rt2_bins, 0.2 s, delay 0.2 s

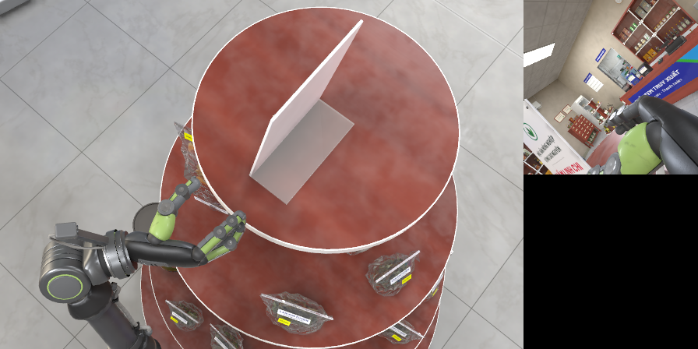R 379 -523 1544, 76 -65 7, -65 -76 -4, 60, tips 16 12 113, 25 88 113, 6 88 114, -11 89 111, -29 88 96. Camera 143 -573 2289, 34 -2 -94, -7 -100 0

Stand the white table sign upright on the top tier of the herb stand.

1 128 128 128 128 128 128 71 128 128 128 128 128 128 128 128 128 128 128 128 128 128 128
